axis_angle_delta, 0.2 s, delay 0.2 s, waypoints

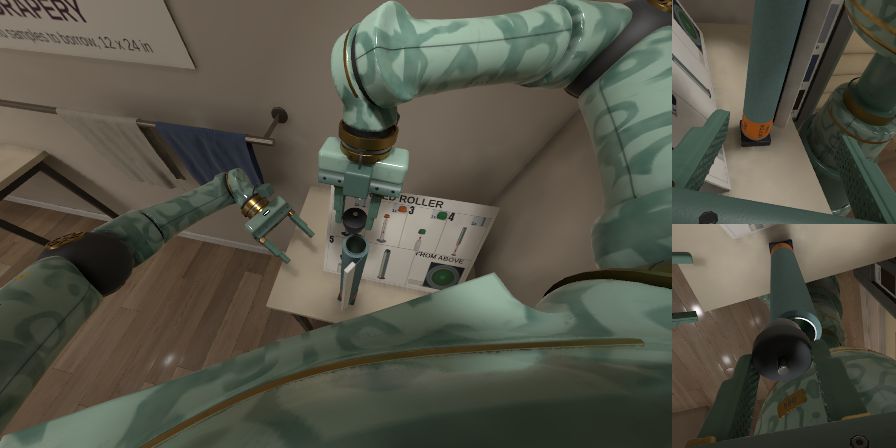R 277 -111 396, -17 10 -98, -53 -85 0, 40. L 358 -5 206, -73 -53 -43, -59 80 1, 78. Base. Head -17 57. Camera 87 -21 702, 52 -16 -84, -29 -96 0

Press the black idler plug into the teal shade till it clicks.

right position: -1.8 0.9 0.3; rotation: -0.09 -0.17 0.98 2.3; gripper: 3.0
left position: 0.0 0.0 0.0; rotation: 0.30 0.95 0.00 0.5; gripper: 7.8
base: 0.0 0.0 0.0
head: -0.1 -0.1
